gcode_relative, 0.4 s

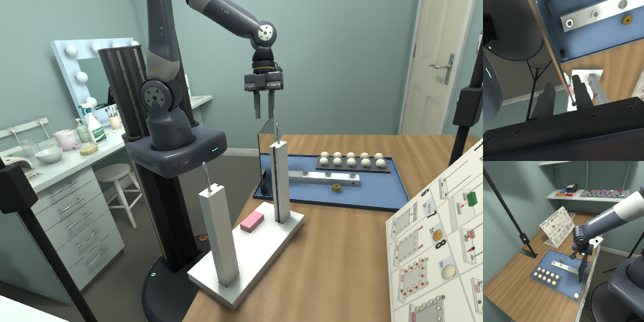R 355 167 248, 11 -24 -96, 91 41 1, 30. Base. Camera 843 -413 454, -66 62 -43, 72 68 -12

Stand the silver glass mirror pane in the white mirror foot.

G91 G1 X0.5 Y-3.3 Z-10.4
